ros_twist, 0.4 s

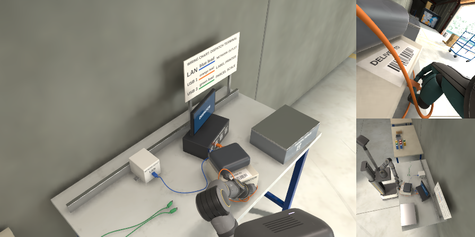R 326 -347 33, 30 -15 -94, -44 -90 0, 5, tips 12 26 91, 15 50 93, 5 38 52. Base. Camera -115 450 1219, 56 -52 -64, -70 -71 -4

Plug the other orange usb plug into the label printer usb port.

twist: {linear: {x: 0.016, y: -0.006, z: 0.001}, angular: {x: 0.00, y: 0.00, z: -0.06}}
gripper: {position: 0.000}
thumb: {thumb_x: 0.000, thumb_y: 0.000, thumb_z: 0.000}
index: {index_x: 0.000, index_y: 0.000, index_z: 0.000}
middle: {middle_x: 0.000, middle_y: 0.000, middle_z: 0.000}
cmd_vel: {linear: {x: 0.000, y: 0.000}, angular: {z: 0.000}}
